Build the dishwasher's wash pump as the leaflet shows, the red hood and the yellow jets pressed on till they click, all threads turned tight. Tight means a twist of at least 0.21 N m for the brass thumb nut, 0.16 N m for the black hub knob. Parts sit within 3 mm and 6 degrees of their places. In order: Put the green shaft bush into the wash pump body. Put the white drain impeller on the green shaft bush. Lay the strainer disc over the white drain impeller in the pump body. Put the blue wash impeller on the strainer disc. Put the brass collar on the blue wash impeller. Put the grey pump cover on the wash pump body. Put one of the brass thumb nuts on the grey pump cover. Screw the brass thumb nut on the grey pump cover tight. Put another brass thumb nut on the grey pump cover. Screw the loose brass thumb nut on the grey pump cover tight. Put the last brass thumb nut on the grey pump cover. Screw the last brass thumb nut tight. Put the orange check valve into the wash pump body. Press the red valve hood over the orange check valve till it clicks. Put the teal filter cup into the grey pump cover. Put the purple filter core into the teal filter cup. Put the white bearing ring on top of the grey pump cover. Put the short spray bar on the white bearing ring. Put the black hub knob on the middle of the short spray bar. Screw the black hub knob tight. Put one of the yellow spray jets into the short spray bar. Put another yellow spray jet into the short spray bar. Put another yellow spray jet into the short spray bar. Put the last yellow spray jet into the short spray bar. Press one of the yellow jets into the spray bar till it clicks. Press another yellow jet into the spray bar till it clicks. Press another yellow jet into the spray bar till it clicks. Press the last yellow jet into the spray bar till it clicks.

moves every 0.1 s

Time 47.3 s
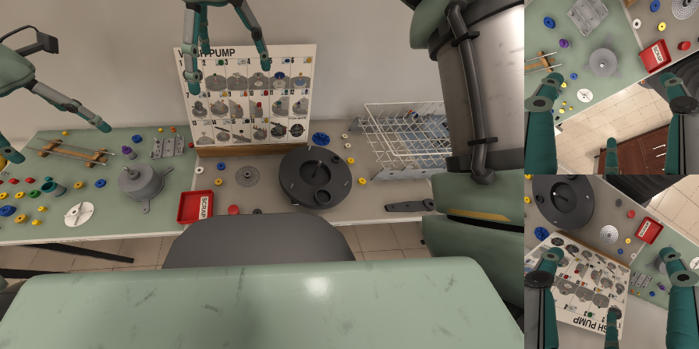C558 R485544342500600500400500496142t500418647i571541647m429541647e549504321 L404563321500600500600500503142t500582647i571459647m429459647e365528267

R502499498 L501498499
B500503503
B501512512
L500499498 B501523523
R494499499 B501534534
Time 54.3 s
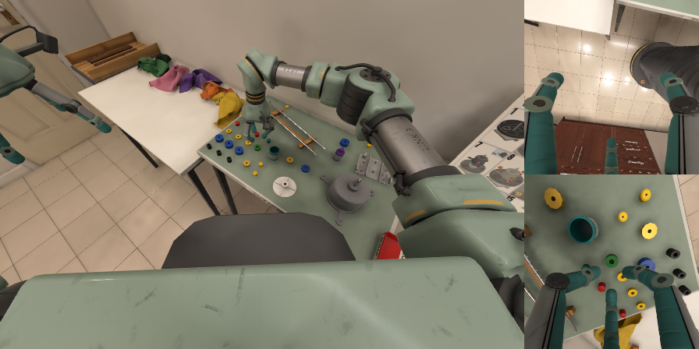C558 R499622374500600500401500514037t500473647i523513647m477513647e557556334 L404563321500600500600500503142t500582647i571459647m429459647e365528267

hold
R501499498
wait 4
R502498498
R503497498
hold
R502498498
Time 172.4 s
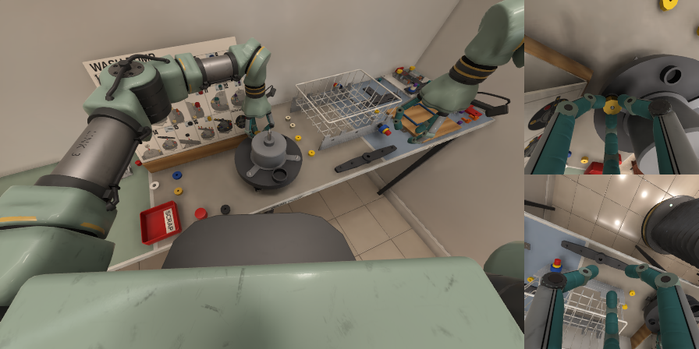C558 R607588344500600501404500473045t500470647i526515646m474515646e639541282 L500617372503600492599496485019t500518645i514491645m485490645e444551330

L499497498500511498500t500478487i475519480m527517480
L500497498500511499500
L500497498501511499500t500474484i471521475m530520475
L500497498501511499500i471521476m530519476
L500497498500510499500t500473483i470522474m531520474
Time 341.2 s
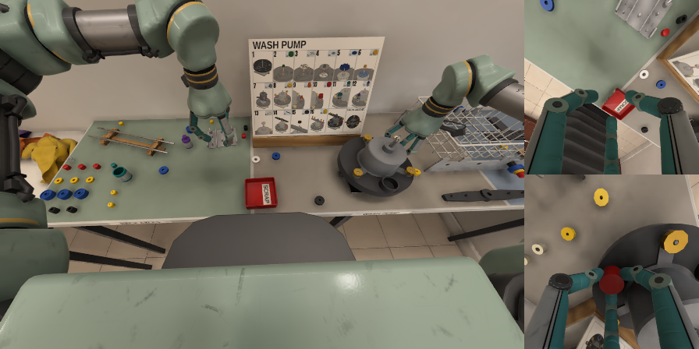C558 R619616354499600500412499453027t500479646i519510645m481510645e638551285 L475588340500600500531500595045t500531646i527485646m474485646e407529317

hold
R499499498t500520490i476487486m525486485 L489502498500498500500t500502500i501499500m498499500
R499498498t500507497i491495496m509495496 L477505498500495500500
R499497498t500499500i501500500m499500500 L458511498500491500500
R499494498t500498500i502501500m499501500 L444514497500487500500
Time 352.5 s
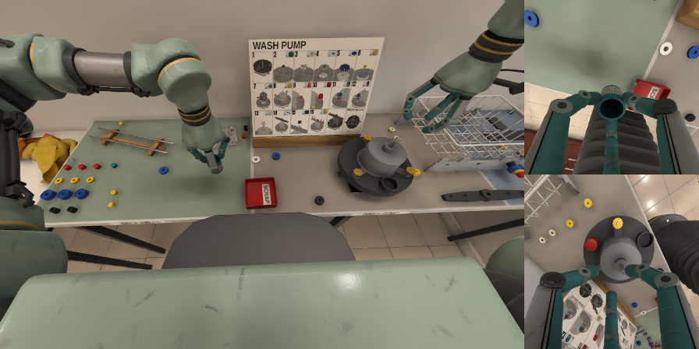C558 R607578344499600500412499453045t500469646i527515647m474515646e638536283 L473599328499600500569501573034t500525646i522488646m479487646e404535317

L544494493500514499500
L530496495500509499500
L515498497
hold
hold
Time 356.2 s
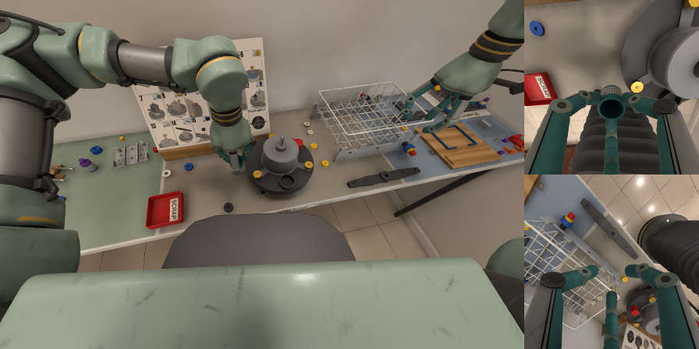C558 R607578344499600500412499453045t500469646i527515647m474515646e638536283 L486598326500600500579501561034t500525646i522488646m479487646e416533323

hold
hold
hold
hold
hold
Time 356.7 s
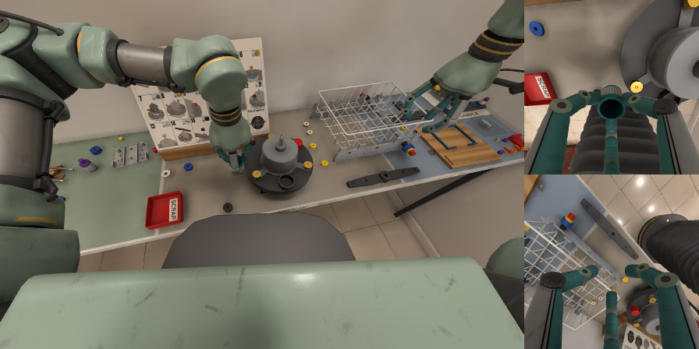C558 R607578344500600500412500453045t500469646i527515647m474515646e638536283 L486598326500600500579500561034t500525646i522488646m479487646e416533323

L507499493
L516498486
L531498476
L542498470
L550498471
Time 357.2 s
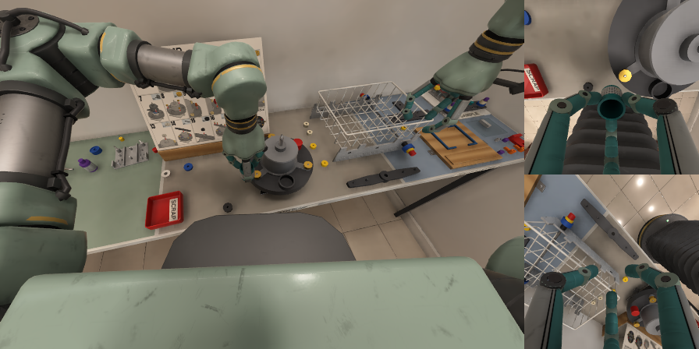C558 R607578344499600500412499453045t500469646i527515647m474515646e638536283 L496598319499600500579501561034t500525646i522488646m479487646e426534326

L551497479
L548497495
L542499508
L534506518
L527514520
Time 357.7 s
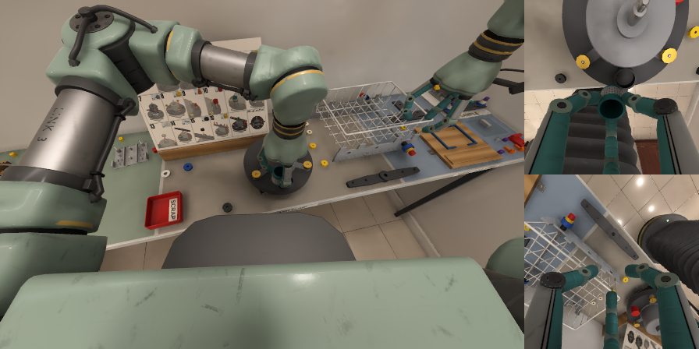C558 R607578345499600500412499453045t500469646i527515647m474515646e637536283 L515598316499600499579501561034t500525646i522488646m479487646e448534329

L517517514
L508516506
L501511500
L499507499
hold
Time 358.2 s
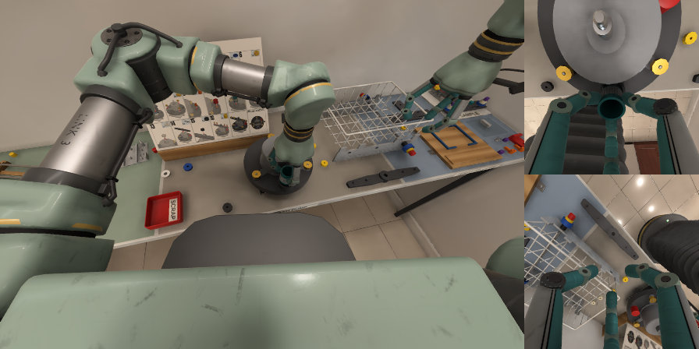C558 R607578344499600500412499453045t500469646i527515647m474515646e637536283 L522605321500600499579501561034t500525646i522488646m479487646e452538329

hold
hold
L500502499
L501506499501500500500
L501507499
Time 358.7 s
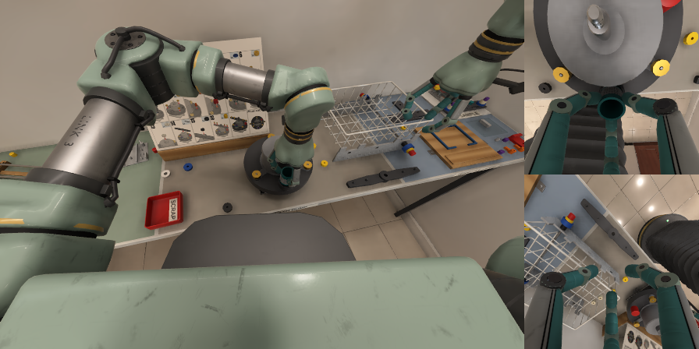C558 R607578344499600500412499453045t500469646i527515647m474515646e637536283 L522607321500600500579500561034t500525646i522488646m479487646e453539329

L500505499
L499504499
L499503499
hold
L499500499i484510492m513509494
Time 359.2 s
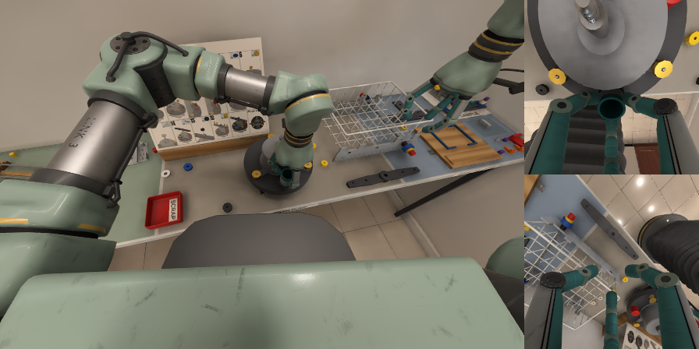C558 R607578344499600500412499453045t500469646i527515647m474515646e637536283 L522609322500600500579500561034t500525646i522488646m479487646e453541330

hold
hold
hold
L499505498
L499510498
L499510498
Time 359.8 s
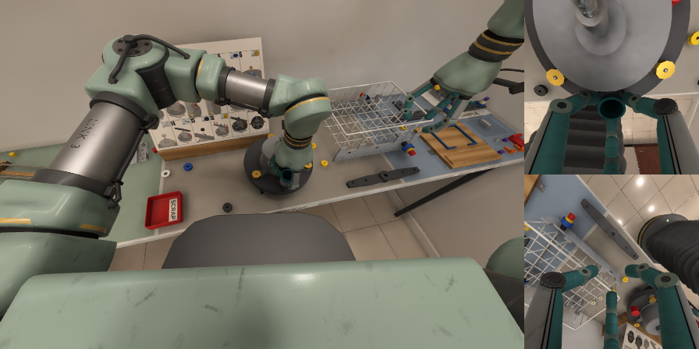C558 R607578344499600500412499453045t500469646i527515647m474515646e637536283 L522611321499600500579500562034t500525646i522488646m478488646e453542330

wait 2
L499500499t500491497i488508495m511506496
L499499499t500497499i496503499m504502499
L499498499t500501500i501500500m499500500
L499495499t500502500i502499500m498499500
L498484499t500503500i502499500m497499500
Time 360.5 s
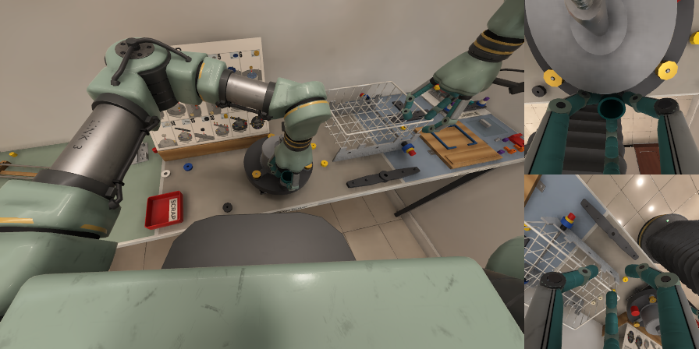C558 R607578344499600500412499453045t500469646i527515647m474515646e637536283 L522611321500600500579500561038t500527646i523486646m477487646e453543330

L496472499t500504500i503498500m497498500
L488463500500499500500t500505500i505497500m496497500
L479460501500496500500m496498500
L465465503500492500500m497498500
L452473506500488500500t500501500
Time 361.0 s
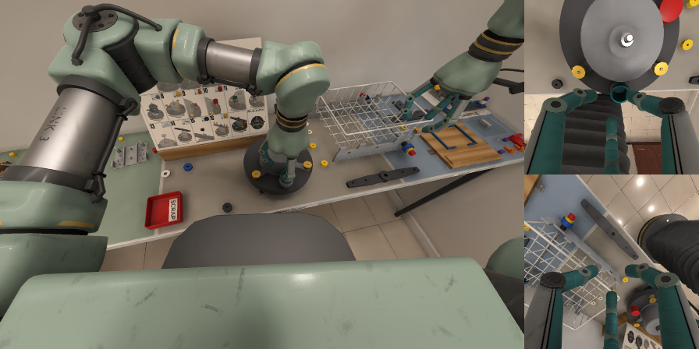C558 R607578344499600500412499453045t500469646i527515647m474515646e637536283 L515597322500600500576500565049t500532646i528484646m472484646e445532328

L439484508500484500500e440498493
L431492509500481500500e433504489
L427500509500478500500e430508484
L426505509500476500500e430509478
L426508509500474500500e431509472
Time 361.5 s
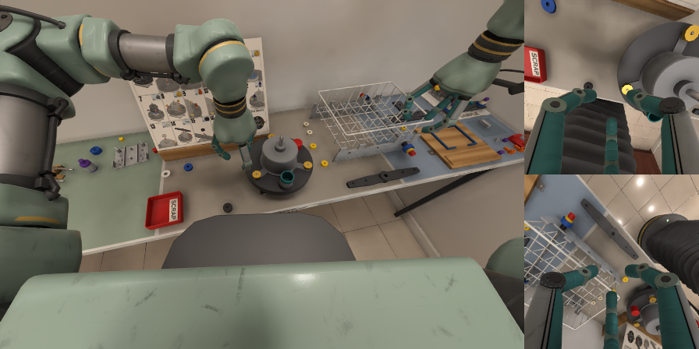C558 R607578344499600500412499453045t500469646i527515647m474515646e638536283 L485594327500600501552499585051t500533646i529483646m471483646e415533322

L426508509500473500500e434510467
L425508509500472500500
L425508509499472501500
L425508510499471501500
L426508510500470501500
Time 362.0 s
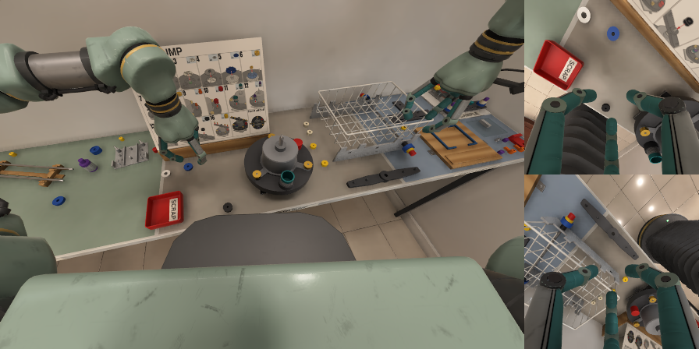C558 R607578344499600500412499453045t500469646i527515647m474515646e638536283 L451598332500600500510500599051t500533646i529483646m471483646e386538305

L426508510501470500500
L426509509500470500500
L425508510500470500500
L426508510500469501500
L426508510500470501500
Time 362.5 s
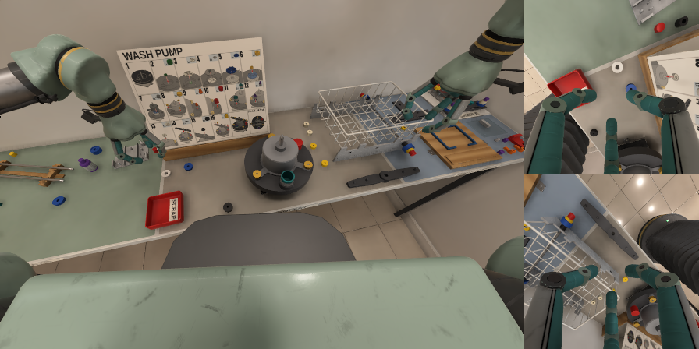C558 R607578345499600500412499453045t500469646i527515647m474515646e638536283 L417602338501600500462501593051t500533646i529483646m471483646e370543285

L426508510500471501500
L426508509500472501500
L427508509501472501500
L427508510501473501500
L427507510501475500500
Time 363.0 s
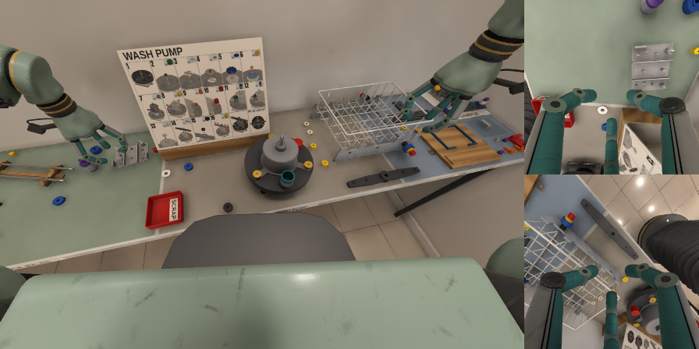C558 R607578345499600500412500453045t500469646i527515647m474515646e638536283 L383607343500600500425500566051t500533646i529483646m471483646e365546274

L426508510500476500500
L428508510500478501500
L433507509500481501500
L442506508501485501500
L458503506501489501500
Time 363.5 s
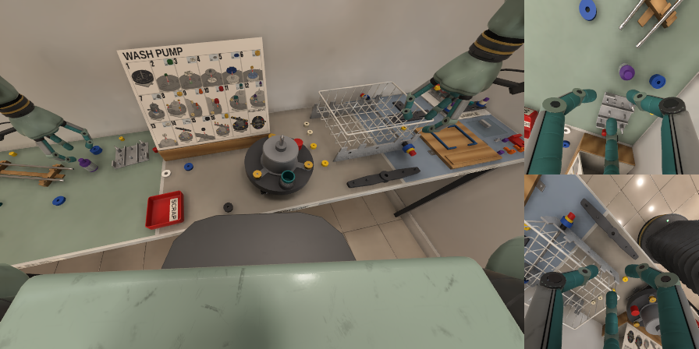C558 R607578345500600500412500453045t500469646i527515647m474515646e638536283 L353610347501600499408501539051t500533646i529483646m471483646e367548279

L473501504501493501500
L486500502
L493499501500499501500
hold
hold
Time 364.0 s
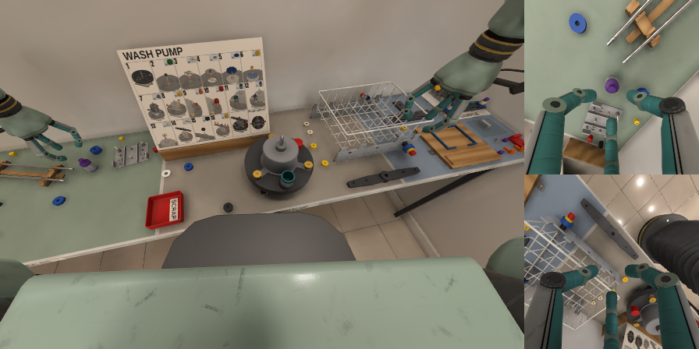C558 R607578345500600500412500453045t500469646i527515647m474515646e638536283 L342612349500600500405500531051t500533646i529483646m471483646e369549283

hold
hold
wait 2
L503498499
hold
hold
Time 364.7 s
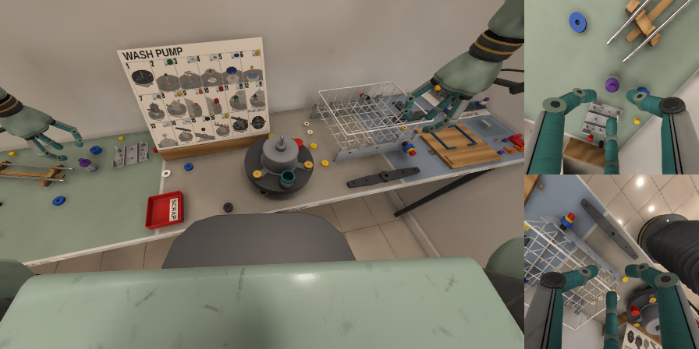C558 R607578345500600500412500453045t500469646i527515647m474515646e638536283 L343611349500600500405500531051t500533646i529483646m471483646e369549283

hold
L500508498t500498500i497502500m503501500
L501518498t500489500i490506500m510506500
L501527498i490506500m510506500
L501529498t500497500i498501500m502501500
L500525498t500496499i494504498m506504498
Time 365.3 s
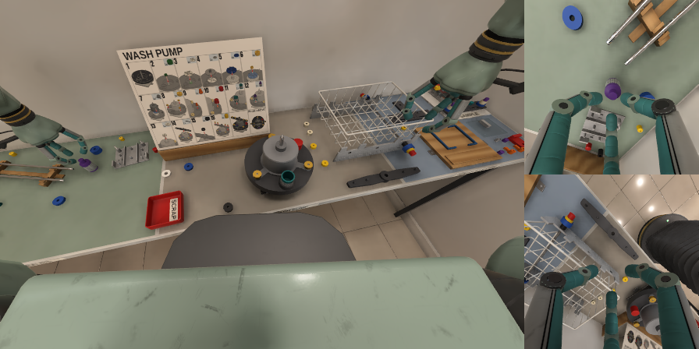C558 R607578345500600500412500453045t500469646i527515647m474515646e638536283 L343620349500600500405500531032t500524646i521488647m479488647e369553283

L501519498t500497500i497502500m503502500
L501511499t500497499i495503498m505503498
L501505499t500493497i490505496m509505496
L501501499t500499500i499500500m501500500
Lt500496499i495503498m505503498
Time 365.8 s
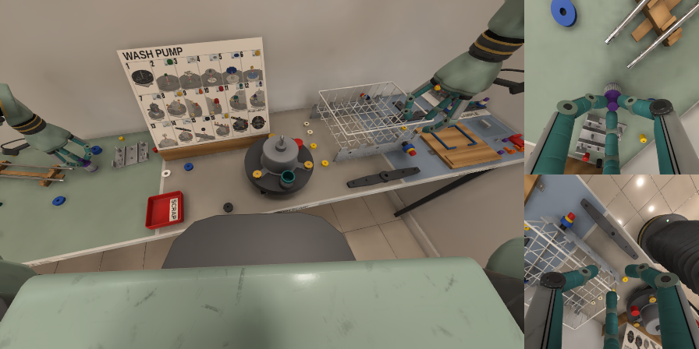C558 R607578345500600500412500453045t500469646i527515647m474515646e638536283 L343626349500600500405500531016t500518644i513492644m486492644e369556284

Lt500502502i504498503m496498503
Lt500499500i498501500m501501500
Lt500503501i504498502m496498502
Lt500498501i499501501m501500501
L500498498i498501501m502501501
L499499498t500497501
Lt500495500i496502500m504502500
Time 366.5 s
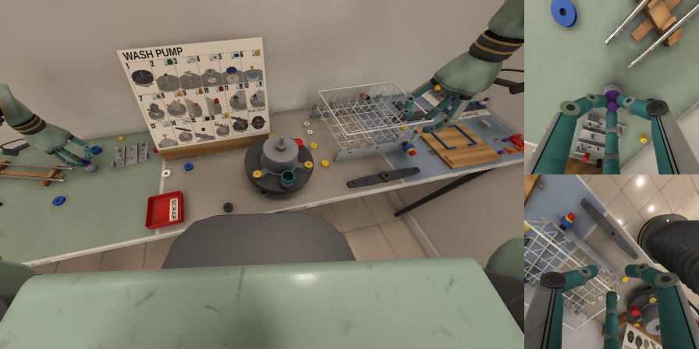C558 R607578345500600500412500453045t500469646i527515647m474515646e638536283 L342626348500600500405500531016t500517647i513493646m486492646e369556284

Lt500495500i496502500m504502500
Lt500499500i498501500m499500500
L501497499t500496498i494504497m505504497
L501488499t500491495i488507493m512507493
L503477499t500489494i487508491m514508492
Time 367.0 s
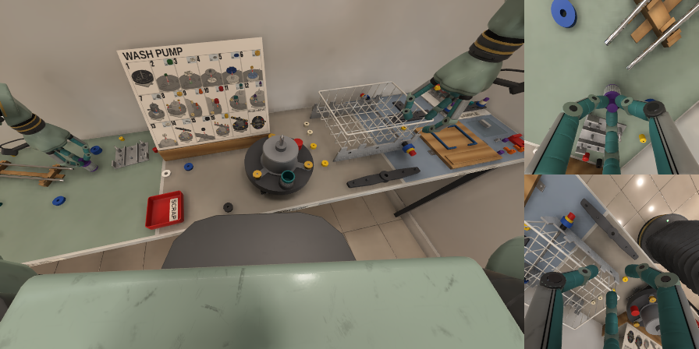C558 R607578345500600500412500453045t500469646i527515647m474515646e638536283 L342625349500600500405500531011t500514647i511494646m488493646e369555284

L508465497500501500500
Re499500502 L516458496500503500500e495477491
L527458494500508500500
L538462493500514500500m514508492
L551469491500520500500
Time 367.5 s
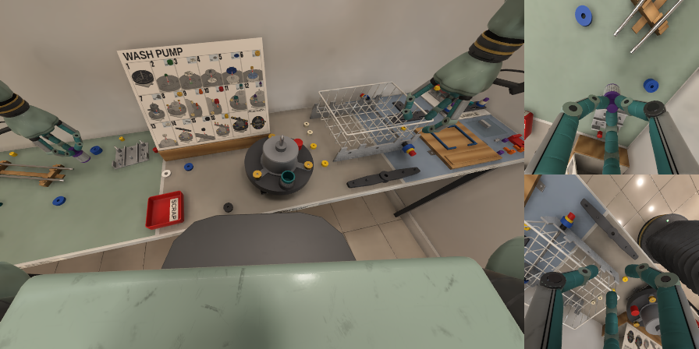C558 R607578345500600500412500453045t500469646i527515647m474515646e638536283 L351609347500600500408500540010t500514646i510494646m488493646e366547278

L560475490500524500500t500488494i486508492m515508491
L568481489500528500500i486508491
L571486488500531500500
L573490488499533499500m515509491
L574491488499535499500
